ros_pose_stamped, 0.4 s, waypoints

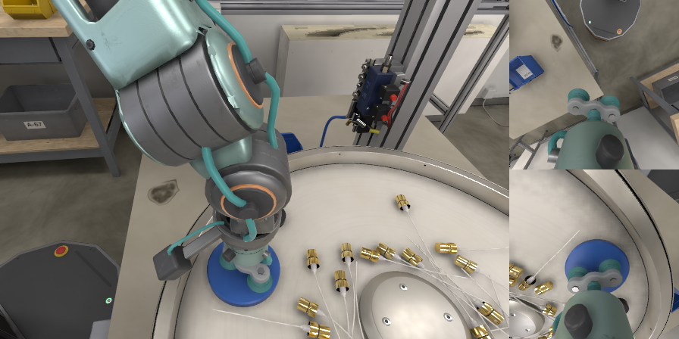R 281 -647 227, 1 0 -100, 2 100 0, 40. L 458 -36 445, 0 0 -100, 0 100 0, 40. Camera 136 -751 594, 59 40 -70, 60 -80 4
right_pose: {position: {x: 0.2808, y: -0.6473, z: 0.2268}, orientation: {x: 0.008, y: 1.000, z: 0.000, w: 0.004}}
right_gripper: {position: 0.0400}
left_pose: {position: {x: 0.4576, y: -0.0361, z: 0.4454}, orientation: {x: 0.000, y: -1.000, z: 0.000, w: 0.000}}
left_gripper: {position: 0.0400}

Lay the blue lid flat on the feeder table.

right_pose: {position: {x: 0.2809, y: -0.6475, z: 0.2251}, orientation: {x: 0.008, y: 1.000, z: 0.000, w: 0.004}}
right_gripper: {position: 0.0000}
left_pose: {position: {x: 0.4576, y: -0.0360, z: 0.4453}, orientation: {x: 0.000, y: -1.000, z: 0.000, w: 0.000}}
